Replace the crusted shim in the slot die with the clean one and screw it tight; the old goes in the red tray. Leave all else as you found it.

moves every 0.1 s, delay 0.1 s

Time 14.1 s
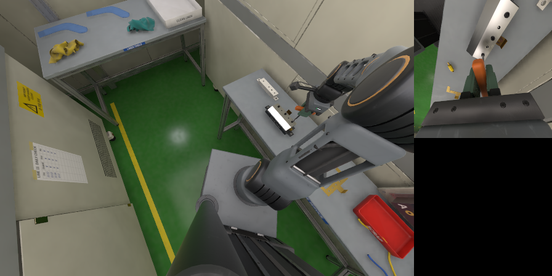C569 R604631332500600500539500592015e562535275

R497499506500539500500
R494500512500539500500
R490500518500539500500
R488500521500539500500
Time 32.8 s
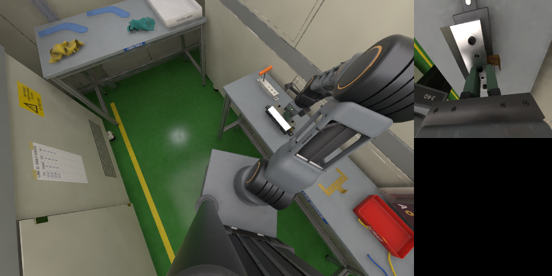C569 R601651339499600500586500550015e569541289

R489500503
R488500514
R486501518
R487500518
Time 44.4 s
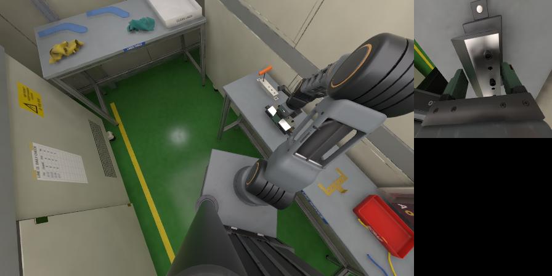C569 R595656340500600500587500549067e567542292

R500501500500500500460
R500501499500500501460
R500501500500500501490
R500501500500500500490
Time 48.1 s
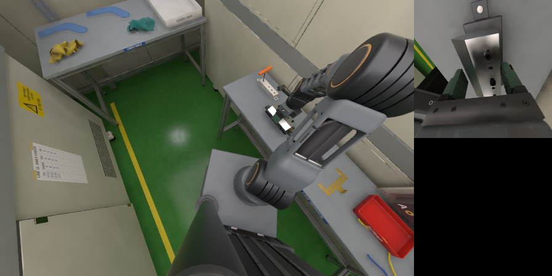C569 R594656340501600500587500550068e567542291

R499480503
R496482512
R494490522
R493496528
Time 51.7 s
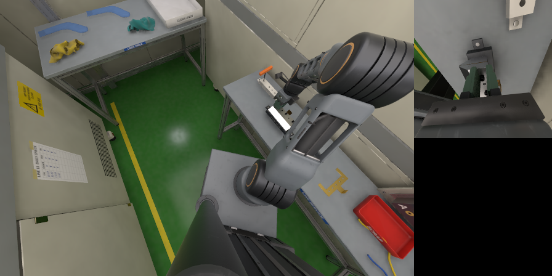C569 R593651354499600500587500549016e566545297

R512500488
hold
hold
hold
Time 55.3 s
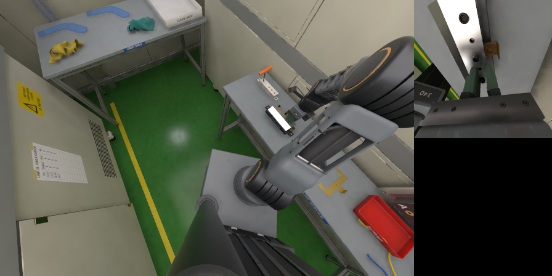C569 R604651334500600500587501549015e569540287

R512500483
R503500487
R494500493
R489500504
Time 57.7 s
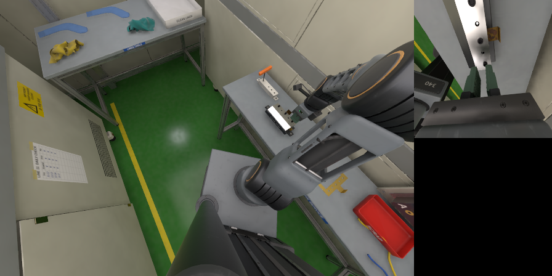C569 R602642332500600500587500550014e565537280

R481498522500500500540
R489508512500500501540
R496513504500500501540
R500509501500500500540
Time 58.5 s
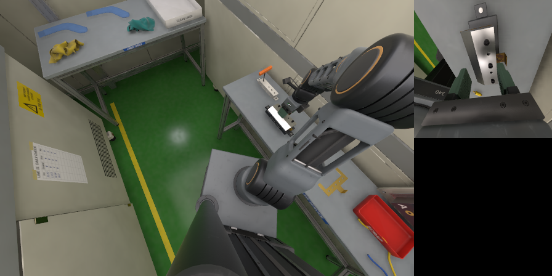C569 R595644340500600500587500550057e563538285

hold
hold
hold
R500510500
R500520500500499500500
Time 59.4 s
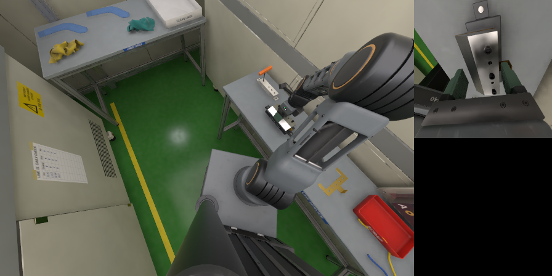C569 R595653340500600500586500550067e566541290

hold
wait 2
R500501500500500500460
R500501500500500500460
R500501499499500500460
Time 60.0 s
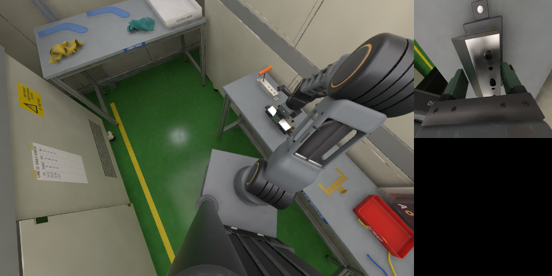C569 R595656341501600501586499550067e567542292

hold
hold
R500501500500500501460
R500501500500500501490
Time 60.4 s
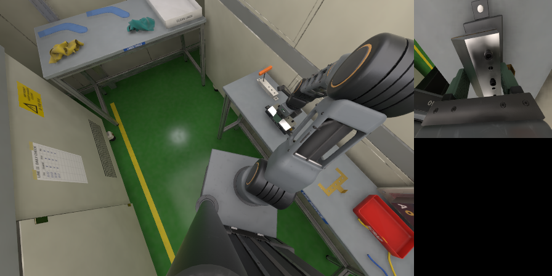C569 R595656340501600500586499550060e567542292

R500501500500500500490
R500501500500500500490
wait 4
R500500500
R500498500
R500496500
R500494500
R500492500
R500491501
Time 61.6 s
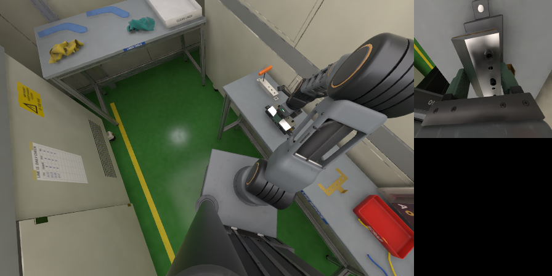C569 R594655340500600500586500550060e567542291

R500492501
hold
hold
R500495500
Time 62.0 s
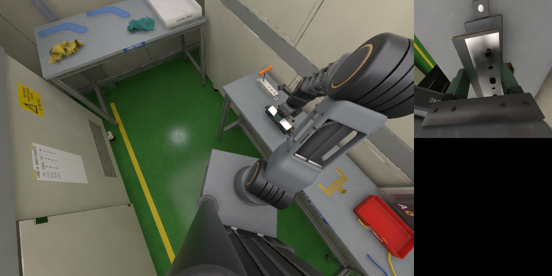C569 R594654340500600499586500550060e566542290

hold
hold
R500487500
R497476502
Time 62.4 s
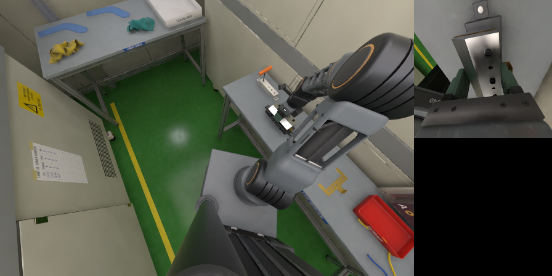C569 R594653340500600500586500550060e566541290

R485470510
R473468520
R464474528
R460483530
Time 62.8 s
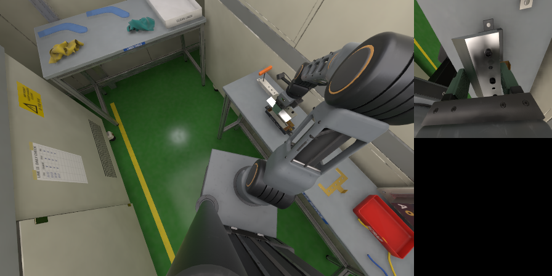C569 R586641347501600500586499550060e561538286

R459491531
R459496532
R461506530
R466518526
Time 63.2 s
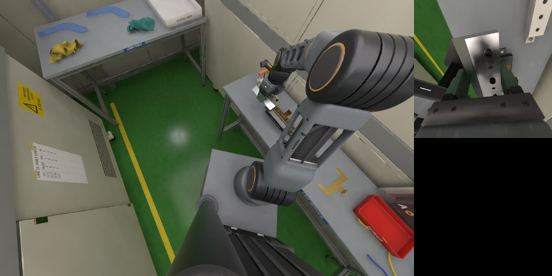C569 R568639360500600500586500550060e555540291

R478531517
R489540508
R496540501
R499535499
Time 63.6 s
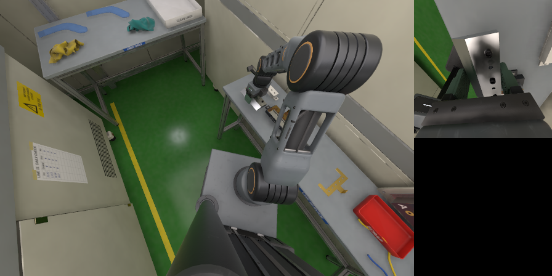C569 R560654366500600500586500550060e553546303

R500525499
R501516499
R501510500
R500507500
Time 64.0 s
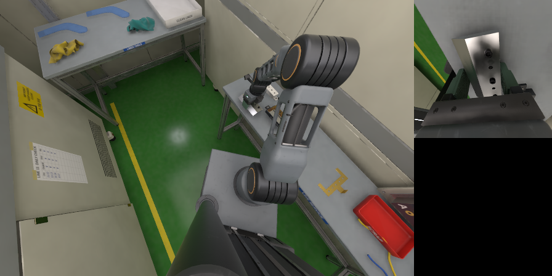C569 R560666366500600500586500550060e554552310

R500503499
hold
hold
R500497500500500500500
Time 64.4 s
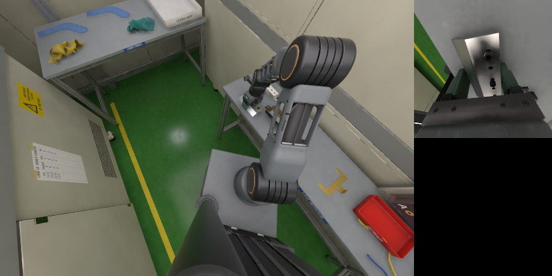C569 R560667366500600500586500550060e554553311

hold
hold
hold
R500500500500500500510
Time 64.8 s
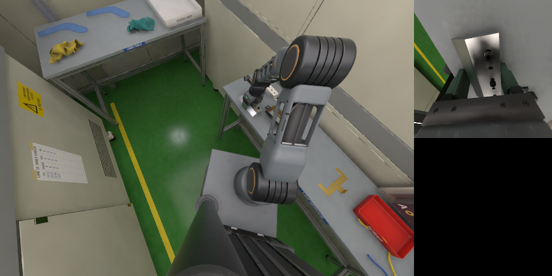C569 R560667366500600500586500550060e554553311

R500500500500500500508
hold
hold
hold
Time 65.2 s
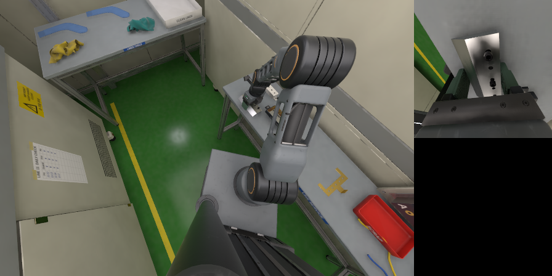C569 R560667367500600500586500550064e554553311

hold
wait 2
R500487499
R501473498500502499500
R508464494501510498500
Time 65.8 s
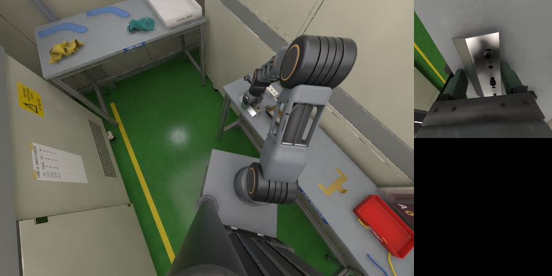C569 R560665366500600500586500550068e554552309

R517462490502519497500
R527463484504530495500
R535467479507540493500
R540472476510546493500
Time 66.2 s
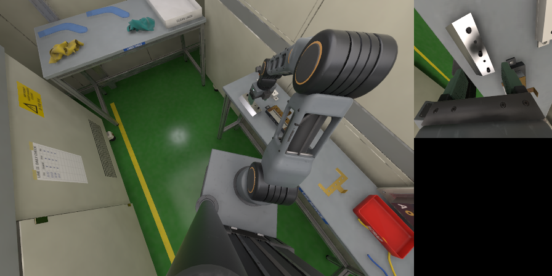C569 R567649362505600503597494524068e554543297

R543478474511549494500
R544483474513550495500
R543488474515549496500
R538497477515544497500
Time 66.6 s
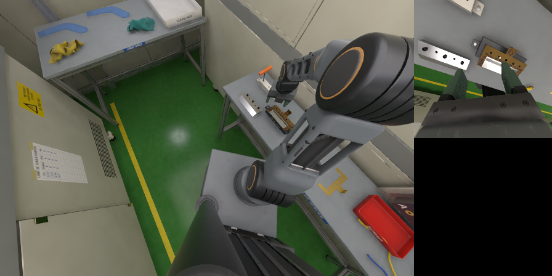C569 R585638351519597512587489451068e556536283

R531507482513535498500
R519515490508520499500
R508517497
R502511500
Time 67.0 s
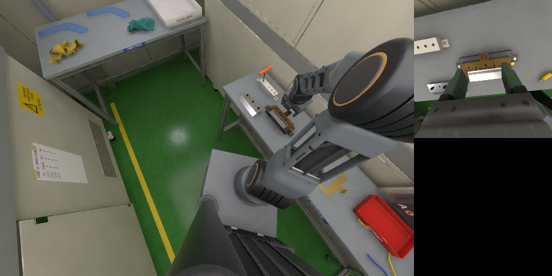C569 R599640343529594517551500414068e558535279

R501504501500500499500
hold
hold
hold
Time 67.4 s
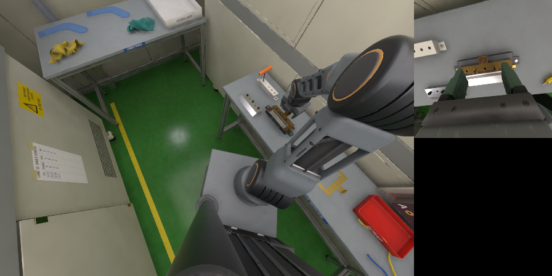C569 R600643343530594517550500413068e559536281

R507507504500500500468
R514515507
R514517508
R510515506500501500500
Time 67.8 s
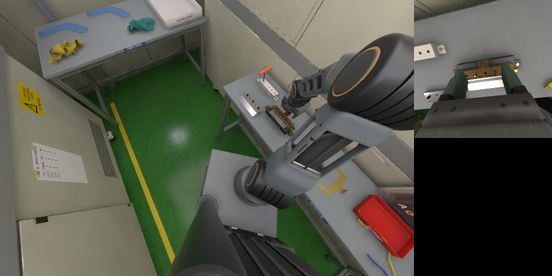C569 R603647345530594517550500413068e562538285

R507514504
R505513503
R503507501
R501502500
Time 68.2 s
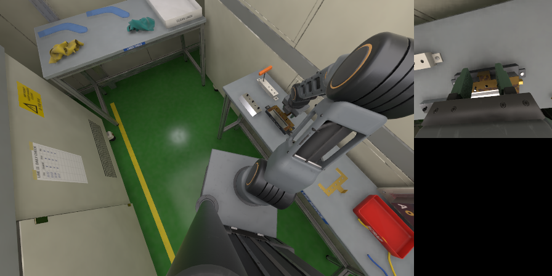C569 R606653347530594517549500413042e565541290

hold
hold
R500499500500500500464
hold
R500500500
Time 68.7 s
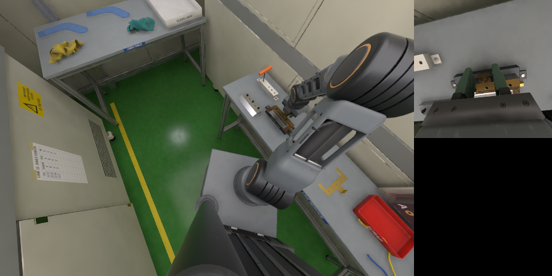C569 R606654347530594517549500413036e566542291

hold
hold
hold
hold
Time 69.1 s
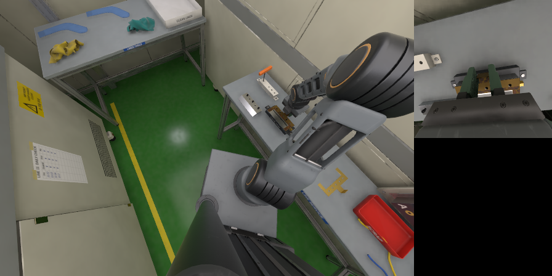C569 R606654347530594517549500413023e566542291

hold
R500495500
R500489500
R500484499
R503481495
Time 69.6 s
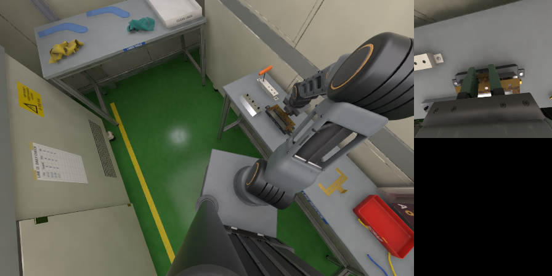C569 R606651347530594517549500413023e565541289

R513483479
R523488462
R530490452500499500500
R532490448
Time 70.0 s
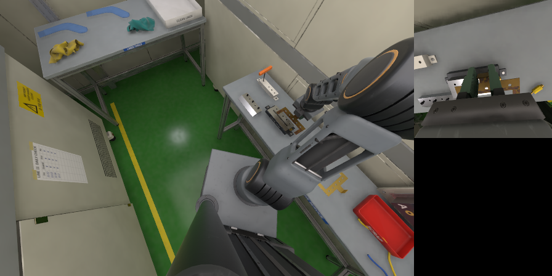C569 R614644335530594517550500413023e564537281

R532492446
R533494446
R533496446
R534497446499500500500
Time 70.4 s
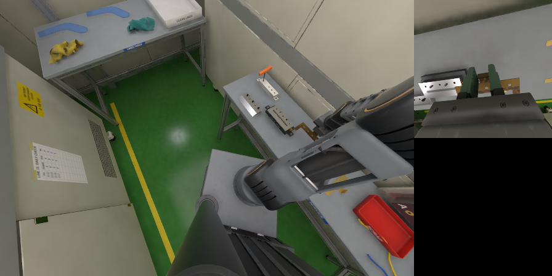C569 R628641312530594518550500414023e564534269

R534499445
R534500445500500500500
R534501445500499500500
R534501445
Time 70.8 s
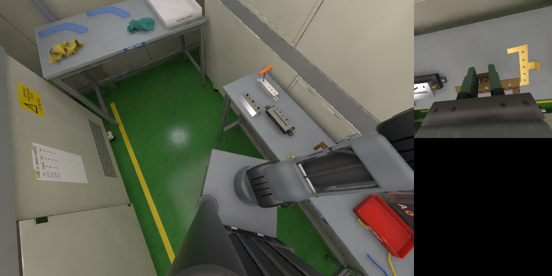C569 R643640288530594518551500414023e568534263

R534501445
R534501445
R534502446
R534504446
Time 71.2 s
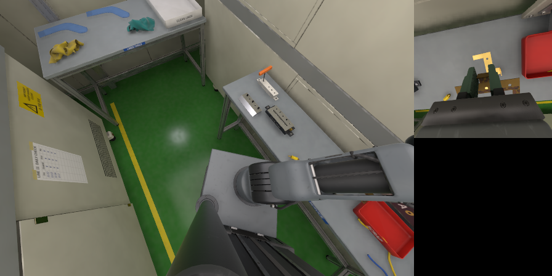C569 R658640264529594518551500414023e578537257

R534507445500500500500
R533508446
R533509448
R531511450499499500500
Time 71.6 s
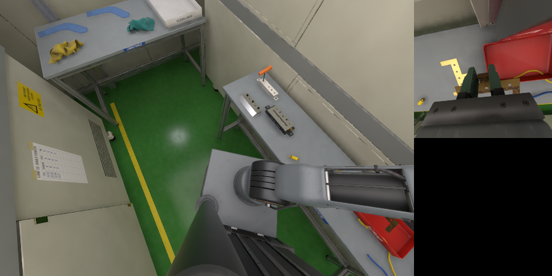C569 R673643240529594518552500414023e590545248

R526512458
R520513468
R511515483
R504516493
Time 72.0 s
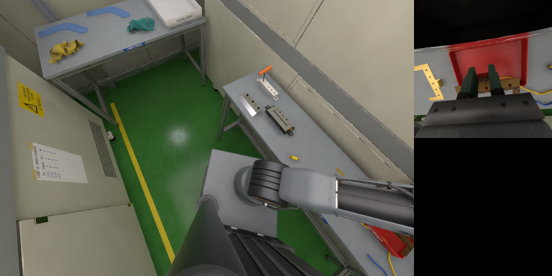C569 R683648223529594518553500415023e600555239

R501510499
hold
R500500501
hold
hold
